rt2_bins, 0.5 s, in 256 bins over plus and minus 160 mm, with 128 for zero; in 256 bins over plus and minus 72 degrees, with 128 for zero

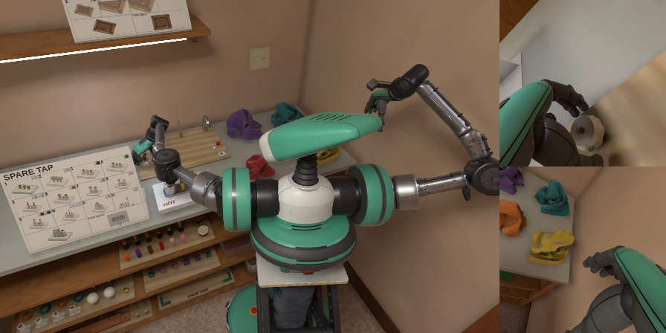R 301 -282 387, 0 0 -100, 100 0 0, 96, tips 15 -12 123, 21 106 124, 4 106 125, -13 107 122, -28 104 102. L 543 642 33, 0 0 -100, 30 -96 0, 60, tips 15 -9 125, 24 -84 126, 6 -84 126, -10 -40 66, -21 -39 59. Base. Camera -545 193 920, 75 -4 -66, -5 -100 0

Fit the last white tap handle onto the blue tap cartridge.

0 128 128 128 128 128 128 0 128 128 128 128 128 128 128 128 128 128 128 128 128 128 128 128 128 128 128 128 128 140 128 124 128 128 134 128 128 134 128 128 128 128 128 128 128 128 128 128
